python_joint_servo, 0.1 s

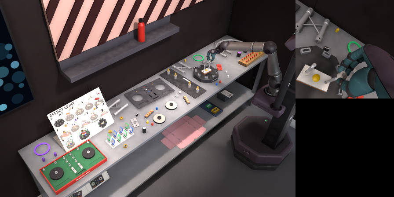R joints -46 24 -31 86 -9 40 35, 605 173 157, 2 -1 -100, 99 -16 2, 9, tips 15 35 123, 24 60 125, 7 60 125, -10 42 56, -22 42 51. Torso joints 444. Base. Camera -594 1987 1588, 56 -49 -67, -67 -74 -1
arm.servo_j([-0.798, 0.413, -0.545, 1.496, -0.162, 0.706, 0.611])
arm.gripper.move(0.009)
arm.move_thumb(0.015, 0.035, 0.123)
arm.move_index(0.024, 0.060, 0.125)
arm.move_middle(0.007, 0.060, 0.125)
arm.move_ring(-0.010, 0.042, 0.056)
arm.move_little(-0.022, 0.042, 0.051)
torso.move(0.444)
base.move(0.000, 0.000, 0.000)

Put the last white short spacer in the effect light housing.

arm.servo_j([-0.808, 0.417, -0.553, 1.514, -0.175, 0.683, 0.625])
arm.gripper.move(0.000)
arm.move_thumb(0.016, 0.046, 0.119)
arm.move_index(0.023, 0.055, 0.123)
arm.move_middle(0.006, 0.055, 0.122)
arm.move_ring(-0.011, 0.042, 0.056)
arm.move_little(-0.021, 0.041, 0.052)
